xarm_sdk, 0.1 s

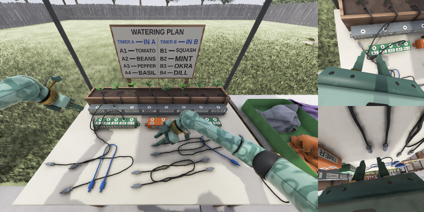R 447 9 57, -8 69 -72, -99 -13 -2, 34. L 557 419 195, 47 -17 -87, -34 -94 0, 34. Base. Head 0 43. Camera 159 0 573, 73 0 -68, 0 -100 0
right.set_servo_cartesian([447.4, 9.1, 57.0, -178.7, 44.1, -81.3])
right.set_gripper_position(261)
left.set_servo_cartesian([557.3, 419.4, 195.5, -179.7, -29.8, -20.0])
left.set_gripper_position(261)
base.move(0.0, 0.0, 0.0)
head.move(-0.1, 43.0)

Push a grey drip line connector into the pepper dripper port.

right.set_servo_cartesian([445.7, 8.0, 37.4, -178.8, 44.1, -80.9])
right.set_gripper_position(240)
left.set_servo_cartesian([557.0, 419.2, 195.1, -179.7, -29.8, -20.0])
base.move(0.2, -0.3, 0.0)
